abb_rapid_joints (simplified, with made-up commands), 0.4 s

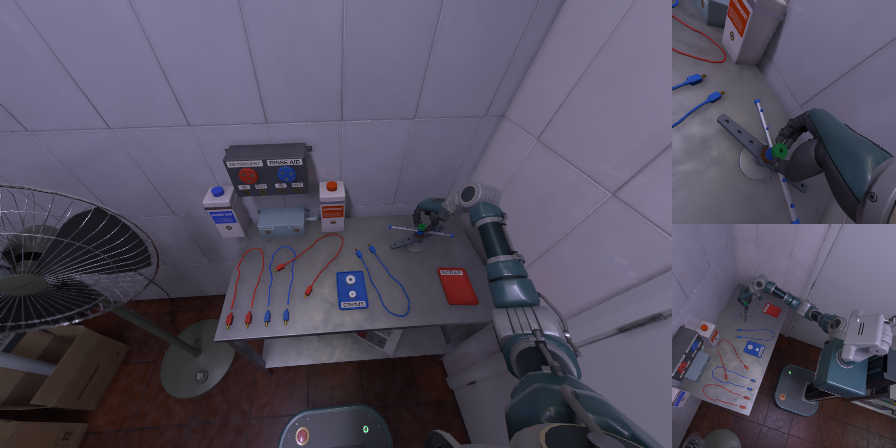R joints 34 36 -8 71 55 -73 -35, 626 -347 102, -1 -1 -100, 88 48 -1, 19, tips 15 29 124, 24 64 126, 6 64 125, -10 41 57, -21 41 52. Torso joints 592. Base. Camera 131 -10 680, 67 -5 -74, -8 -100 0
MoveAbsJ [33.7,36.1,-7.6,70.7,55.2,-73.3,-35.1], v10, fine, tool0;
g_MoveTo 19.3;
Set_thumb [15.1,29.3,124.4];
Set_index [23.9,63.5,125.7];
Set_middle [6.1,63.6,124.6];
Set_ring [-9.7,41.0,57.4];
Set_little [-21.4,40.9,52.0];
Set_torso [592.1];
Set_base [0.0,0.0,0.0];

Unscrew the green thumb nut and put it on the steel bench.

MoveAbsJ [54.4,33.1,-16.8,37.0,69.6,-90.7,-88.3], v400, fine, tool0;
g_MoveTo 4.5;
Set_thumb [16.2,42.3,120.3];
Set_index [23.2,55.5,123.0];
Set_middle [5.6,59.8,123.7];
Set_ring [-10.6,42.6,55.7];
Set_little [-21.0,41.0,51.8];
Set_base [-0.1,0.0,0.0];
